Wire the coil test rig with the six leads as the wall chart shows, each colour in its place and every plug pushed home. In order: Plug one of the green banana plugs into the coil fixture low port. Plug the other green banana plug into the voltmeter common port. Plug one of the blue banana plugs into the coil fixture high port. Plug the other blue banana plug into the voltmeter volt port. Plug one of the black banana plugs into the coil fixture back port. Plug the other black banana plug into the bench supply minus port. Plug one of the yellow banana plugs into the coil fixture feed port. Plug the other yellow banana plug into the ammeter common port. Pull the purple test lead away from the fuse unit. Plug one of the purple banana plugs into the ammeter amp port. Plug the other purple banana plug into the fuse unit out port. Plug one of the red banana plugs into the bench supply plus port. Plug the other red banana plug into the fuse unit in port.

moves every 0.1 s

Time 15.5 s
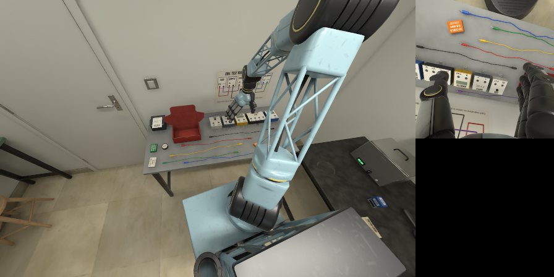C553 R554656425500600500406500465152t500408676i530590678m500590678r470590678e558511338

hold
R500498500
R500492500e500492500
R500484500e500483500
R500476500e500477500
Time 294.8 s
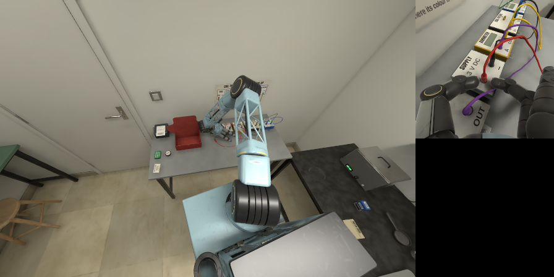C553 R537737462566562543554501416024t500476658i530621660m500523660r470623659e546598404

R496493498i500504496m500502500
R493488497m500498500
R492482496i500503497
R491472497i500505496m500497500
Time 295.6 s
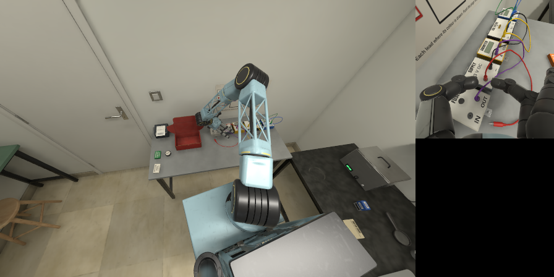C553 R531718459563567540549505413023t500475658i530625657m500522660r470625657e548583400

R492484498499512514500
R491487498499513515500t500501500
R492487498499512515500
R491486498499512516500
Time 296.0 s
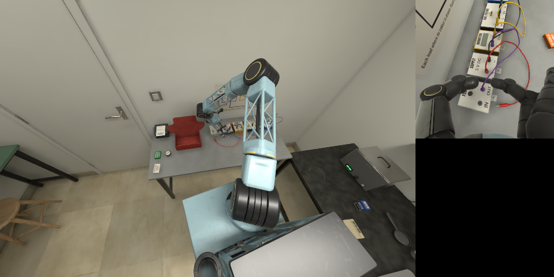C553 R527713458554579529532512406022t500476658i530625657m500522660r470625657e557577397

R492487497499512516500
R492487498498512516500
R492488497498512516500e529496491
R492490497499513515500e529498491
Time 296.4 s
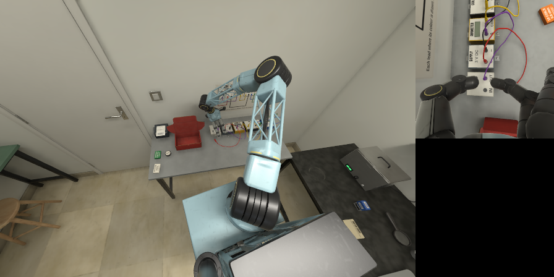C553 R524708456539590519512515402022t500476658i530625656m500522660r470625657e567573393

R493493496500513515500
R494497495501513515500
R495500493502513515500
R496503492502514514500
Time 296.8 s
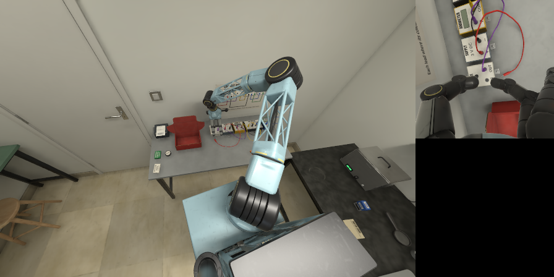C553 R521706455526595515493517402022t500476658i530625656m500522660r470625657e577572389

R495504492502514514500
R495505492502514514500
R496504491503513514500
R496504491503513514500
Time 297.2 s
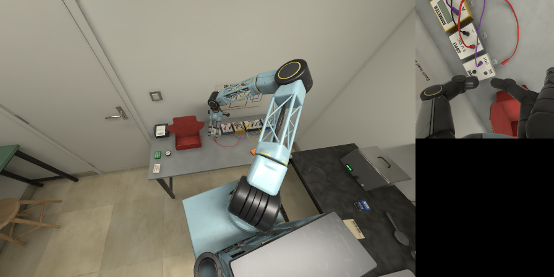C553 R518708451508598515468517407022t500476658i530625656m500522660r470625657e586573386

R495505491502513514500
R496509491502513515500
R498514489502513515500e529513489
R500520486503513515500e531517489
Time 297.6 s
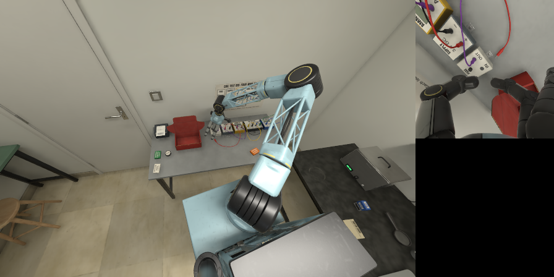C553 R516712447492598518448511415022t500476658i530625656m500522660r470625657e596575382

R499525484503512515500e530520490
R500527484503511516500e529522490
R500528484502511516500e530525489
R500528484502511516500e531531488
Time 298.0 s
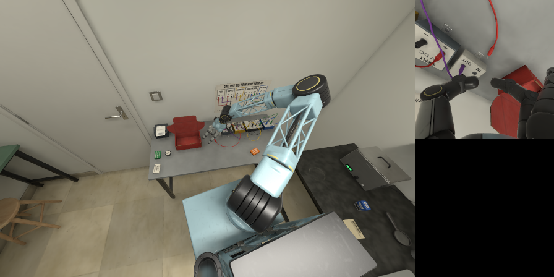C553 R516722441475594523434501425022t500476658i530625656m500522660r470625657e607584379

R499529484503511515500e533538487
R499530487502508512500e531543488
R499529491502505508500e523543492
R500525496501503504500
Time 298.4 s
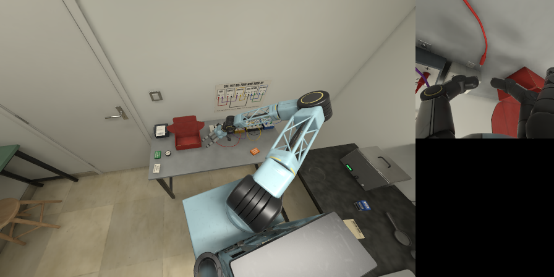C553 R515734437464589529427493432022t500476658i530625656m500522660r470625657e618599375

R500519498
R500510499
hold
hold
hold
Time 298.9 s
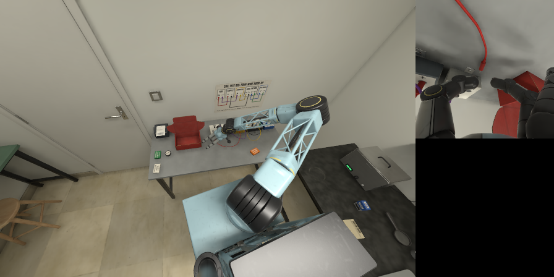C553 R516737437464589529426492433022t500476658i530625656m500522660r470625657e620605374

R501506499501501502500
R502512499502503504500
R502517499503503504500
R502518500503503503500
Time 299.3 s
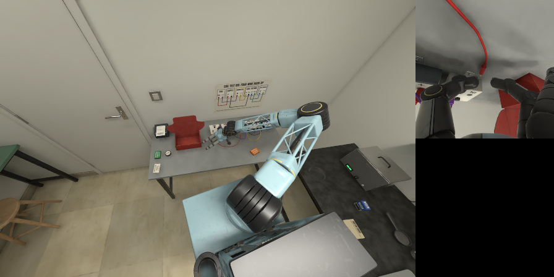C553 R516741437462587532425491435022t500476658i530625656m500522660r470625657e624613372

R500516499502502502500
R501511499
R501505500
R500502500
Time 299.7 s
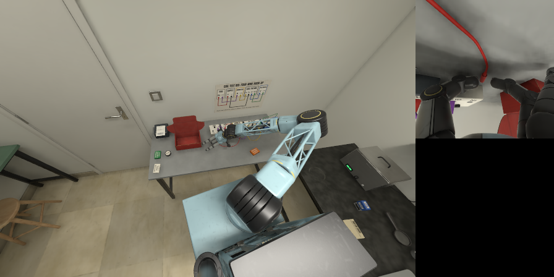C553 R516746437461585534424490436022t500476658i530625656m500522660r470625657e627621370

hold
hold
hold
R500501500
R501503500
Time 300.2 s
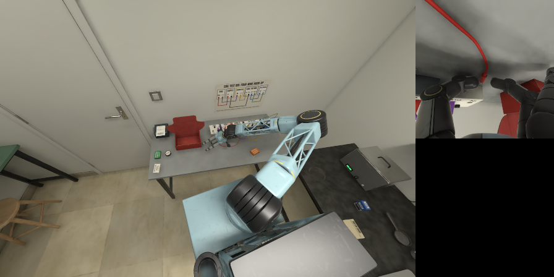C553 R516746437461585534424490436022t500476658i530625656m500522660r470625657e627621369

R501505500
R501505500
R500505500
R500500500
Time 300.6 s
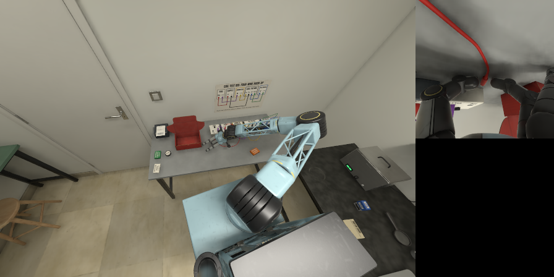C553 R517748437461585534424491436022t500477657i530625656m500522660r470625657e627623369

hold
Rt500499501
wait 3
Rt500500501
Rt500504500m500496500
Rt500505500
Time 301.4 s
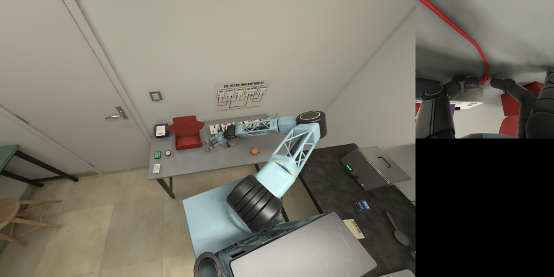C553 R517747437461585534424491436019t500478658i530625656m500520660r470625657e627623369

Rm500495500
Rt500504500m500495500
Rm500495500
Rt500503500m500495500
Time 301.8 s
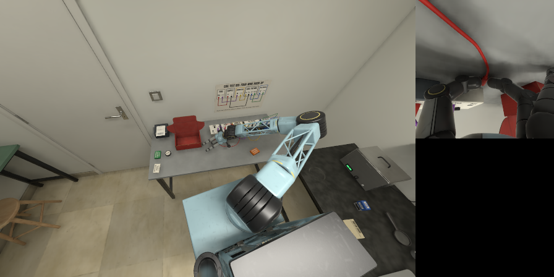C553 R517748437461585534424490436009t500482658i530625656m500514660r470625657e627623369

Rt500503500m500495500
Rt500504500m500495500
Rt500499500m500499500
Rt500503497i500498502m500494496r500498502
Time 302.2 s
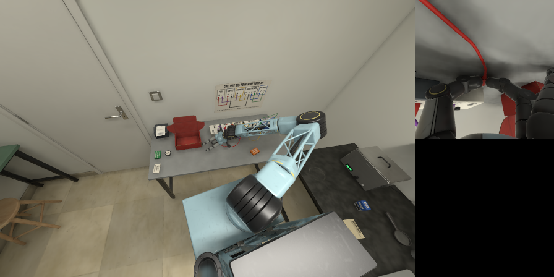C553 R517747437461585534424490436005t500483658i530625657m500512660r470625657e627623369

Rt500510493i500493506m500484489r500493506
Rt500516490m500476483
Rt500514492i500492506m500479486r500492506
Rt500512494i500492506m500482490r500492506
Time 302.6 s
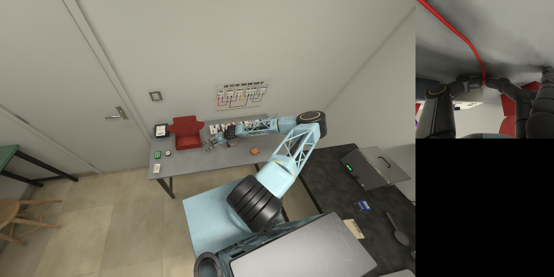C553 R517747437461585534424490436004t500483658i530619662m500511659r470617663e627623369

Rt500512493i500492506r500492506
Rt500513491i500492506m500480487r500492505
Rt500515490i500492506m500477485r500492505
R500500500t500517489m500475482r500492505
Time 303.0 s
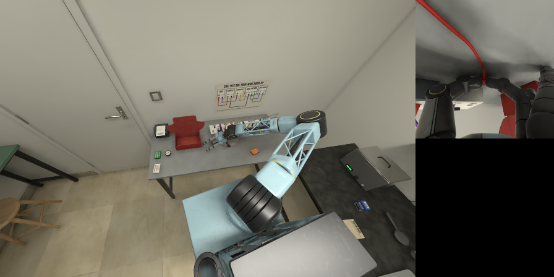C553 R517747436460585534424490436004t500484658i530617663m500511660r470608669e627622370

R500498500i500492506r500492505
R500495501t500518488m500474482r500492505
R500489501i500492505r500494503
R500483501i500492505
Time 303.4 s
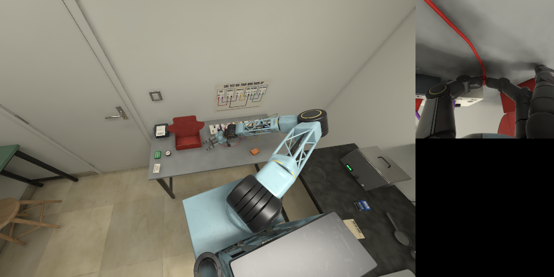C553 R517744436460585534424490436004t500484659i530608669m500511660r470598675e627620369

R500476500501499499500t500516489i500492505m500476484
R500474501501498497500t500513492i500492505m500481488r500496502
R500479502501495493500t500509494i500492505m500486492r500495502
R500486504502492489500i500495502m500487493r500496501
